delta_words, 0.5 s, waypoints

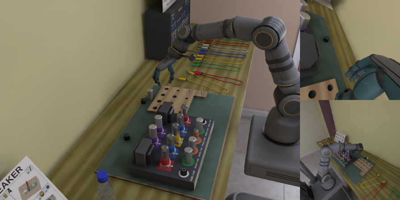R 29 624 1065, 1 100 0, -97 1 -25, 34, tips 13 16 105, 18 62 105, 4 62 105. Base. Camera 781, -3 55 83, 100 5 0

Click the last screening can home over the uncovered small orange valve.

R left 67 down 62 away 94 tipaway 0 open 1t500500500i500500500m500500501 B500500500
